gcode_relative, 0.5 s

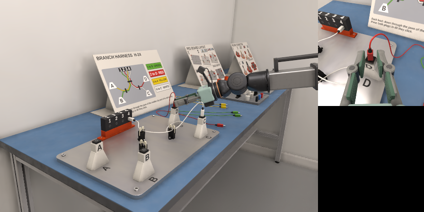R 875 276 106, 85 37 -38, 40 -92 0, 22. Base. Camera 391 1114 383, 54 -79 -29, -82 -57 2

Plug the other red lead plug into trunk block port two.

G91 G1 X-33.5 Y-20.0 Z10.3 A-4.2 B9.4 C-0.3 S21.9
